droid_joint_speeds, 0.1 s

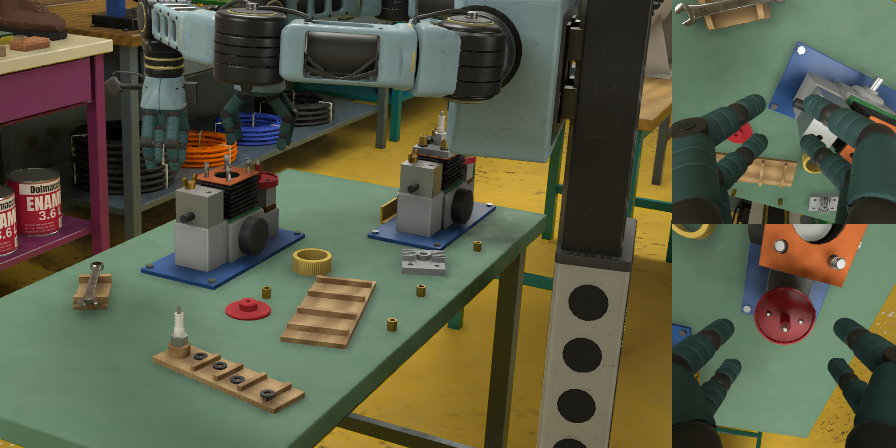R joints 92 36 -94 96 91 -87 56, 490 -126 188, 0 0 -100, 100 7 0, 75, tips 19 -45 131, 19 46 131, -19 46 131, -19 -45 131. L joints 92 26 -92 75 -88 89 -27, 553 118 203, 0 0 -100, 23 -97 0, 28, tips 19 22 131, 19 -22 131, -19 -22 131, -19 22 131. Torso joints 709. Base. Camera -150 1585 648, 26 -91 -32, -96 -29 3

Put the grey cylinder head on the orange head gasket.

[0.07, 0.00, 0.06, 0.00, 0.07, -0.10, 0.00, 0.34, 0.000, 0.000, 0.000, 0.000, 0.000, 0.000, 0.000, 0.000, 0.000, 0.000, 0.000, 0.000, 0.00, 0.00, 0.00, 0.00, 0.00, 0.00, 0.00, 0.75, 0.000, 0.000, 0.000, 0.000, 0.000, 0.000, 0.000, 0.000, 0.000, 0.000, 0.000, 0.000, 0.000, 0.000, 0.000, 0.00]
